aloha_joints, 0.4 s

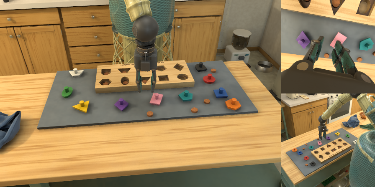R joints 136 -9 20 98 -12 -39 32, 733 36 96, -1 0 -100, 2 100 0, 36. Torso joints 643. Base. Camera 1520 51 645, -80 -4 -60, -3 100 -2
[2.368, -0.165, 0.355, 1.705, -0.211, -0.679, 0.557, 0.32, 0.643, 0.000, 0.000, 0.000]

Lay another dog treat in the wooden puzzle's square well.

[2.216, -0.169, 0.333, 1.419, -0.230, -0.812, 0.516, 0.32, 0.643, 0.000, 0.000, 0.000]
